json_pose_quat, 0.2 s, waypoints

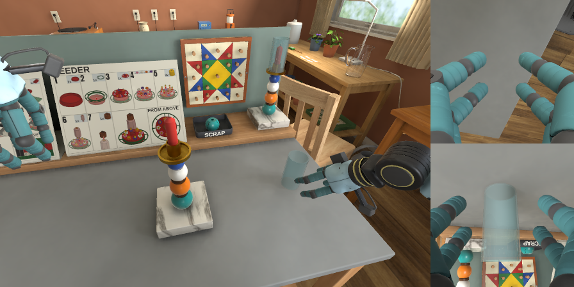R 449 -358 79, 58 17 -80, -26 96 1, 69, tips 19 -42 131, 19 43 131, -19 42 131, -19 -42 131. L 432 216 307, 0 0 -100, -96 -29 0, 31, tips 18 24 131, 19 -23 131, -19 -23 131, -19 23 131. Base. Head -11 38. Camera 137 -17 504, 77 -16 -61, -20 -98 0
{"right": {"position": [0.449, -0.358, 0.079], "rotation": [0.313, -0.125, 0.940, 0.046], "gripper": 0.069, "thumb": [0.019, -0.042, 0.131], "index": [0.019, 0.043, 0.131], "middle": [-0.019, 0.042, 0.131], "ring": [-0.019, -0.042, 0.131]}, "left": {"position": [0.432, 0.216, 0.307], "rotation": [0.000, -0.803, 0.596, -0.002], "gripper": 0.031, "thumb": [0.018, 0.024, 0.131], "index": [0.019, -0.023, 0.131], "middle": [-0.019, -0.023, 0.131], "ring": [-0.019, 0.023, 0.131]}, "base": [0.000, 0.000, 0.000], "head": [-0.200, 0.660]}

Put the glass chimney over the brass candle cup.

{"right": {"thumb": [0.018, -0.043, 0.131], "middle": [-0.019, 0.043, 0.131], "ring": [-0.019, -0.043, 0.131]}, "left": {"position": [0.432, 0.218, 0.307], "rotation": [0.002, -0.806, 0.591, 0.001], "gripper": 0.030, "thumb": [0.019, 0.024, 0.131], "middle": [-0.019, -0.024, 0.131]}}
